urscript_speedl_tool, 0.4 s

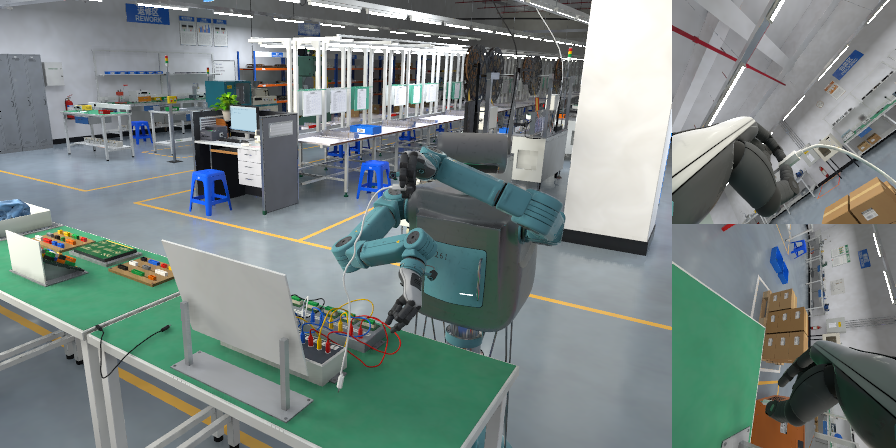R 144 616 1202, -57 82 -10, 18 1 -98, 14, tips 15 26 125, 15 67 126, 6 43 74. L 146 256 1114, -28 57 -77, 20 82 54, 0, tips 18 -36 105, 19 -56 107, 6 -45 62. Base. Camera 832, 0 28 96, 100 -1 0

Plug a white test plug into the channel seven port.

speedl(in_tool([0.023, 0.111, 0.035, 0.00, 0.00, 0.00]), a=5) # right
rq_move(218) # right
set_thumb([0.000, 0.000, 0.000]) # right
set_index([0.000, 0.000, 0.000]) # right
set_middle([0.000, 0.000, 0.000]) # right
speedl(in_tool([0.000, 0.000, 0.000, 0.00, 0.00, 0.00]), a=5) # left
rq_move(255) # left
set_thumb([0.000, 0.000, 0.000]) # left
set_index([0.000, 0.000, 0.000]) # left
set_middle([0.000, 0.000, 0.000]) # left
set_base([0.000, 0.000, 0.000])
